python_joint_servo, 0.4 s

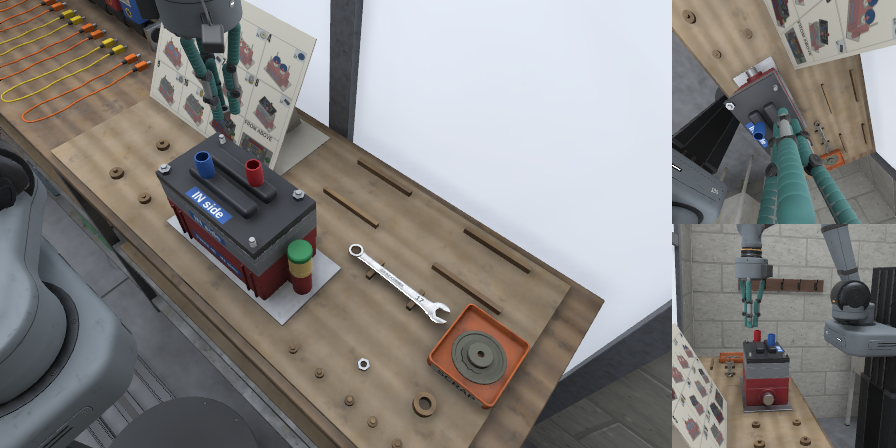R joints -58 62 11 105 -22 76 -129, 457 105 1123, 0 -1 -100, 97 24 0, 15. Torso joints 835. Base. Camera 155 -365 1560, 46 37 -81, 65 -76 2
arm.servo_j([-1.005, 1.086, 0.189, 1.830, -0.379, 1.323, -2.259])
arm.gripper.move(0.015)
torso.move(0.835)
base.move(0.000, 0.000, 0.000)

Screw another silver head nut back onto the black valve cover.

arm.servo_j([-1.041, 1.030, 0.251, 1.892, -0.317, 1.167, -2.455])
arm.gripper.move(0.000)
